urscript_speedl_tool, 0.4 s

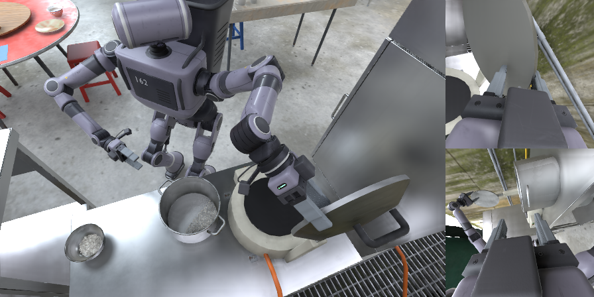R -333 799 487, 84 8 -54, -6 100 4, 61. L 209 421 150, 70 46 -55, -37 -42 -83, 54. Camera 974, 3 82 58, 100 -3 0

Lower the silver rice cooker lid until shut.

speedl(in_tool([0.000, 0.000, 0.000, 0.00, 0.00, 0.00]), a=5) # right
rq_move(90) # right
speedl(in_tool([-0.069, -0.131, -0.135, 0.15, 0.05, -0.60]), a=5) # left
rq_move(118) # left
